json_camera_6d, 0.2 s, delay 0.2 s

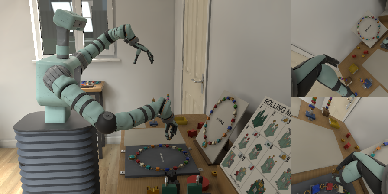R 122 203 1309, -12 97 23, 74 -7 67, 3, tips 13 27 104, 13 49 105, 6 37 54. L -13 -203 1520, 1 97 24, -100 3 -7, 81, tips 13 10 103, 18 -89 104, 3 -90 105. Base. Camera 567, -1 -97 -24
{"right": {"position": [0.122, 0.203, 1.309], "rotation": [-0.665, -0.251, 0.703, 0.737, -0.073, 0.672], "gripper": 0.003, "thumb": [0.013, 0.027, 0.104], "index": [0.013, 0.049, 0.105], "middle": [0.006, 0.037, 0.054]}, "left": {"position": [-0.013, -0.203, 1.520], "rotation": [0.079, 0.242, -0.967, -0.997, 0.027, -0.075], "gripper": 0.081, "thumb": [0.013, 0.010, 0.103], "index": [0.018, -0.089, 0.104], "middle": [0.003, -0.090, 0.105]}, "base": [0.000, 0.000, 0.000]}

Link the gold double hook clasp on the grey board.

{"right": {"position": [0.177, 0.228, 1.210], "rotation": [-0.197, -0.365, 0.910, 0.962, 0.110, 0.252], "gripper": 0.000, "thumb": [0.014, 0.032, 0.103], "index": [0.014, 0.045, 0.104], "middle": [0.006, 0.038, 0.053]}, "left": {"position": [-0.013, -0.203, 1.520], "rotation": [0.079, 0.242, -0.967, -0.997, 0.027, -0.075], "gripper": 0.081, "thumb": [0.013, 0.010, 0.103], "index": [0.018, -0.089, 0.104], "middle": [0.003, -0.090, 0.105]}, "base": [0.000, 0.000, 0.000]}
